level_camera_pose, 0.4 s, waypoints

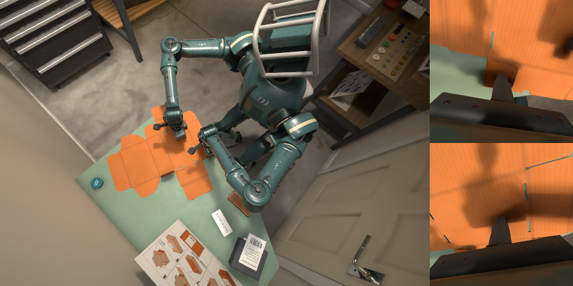R -100 966 377, 2 100 -6, -42 6 91, 0. L 34 958 310, -2 100 0, -40 -1 91, 0. Base. Camera 981, 8 94 34, 100 -8 0
R475742344502600494458506591000 L508740328498600500460499591000 B500500500

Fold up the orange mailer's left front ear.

R475745344502600494458507591000 L511732322493599512460486591000
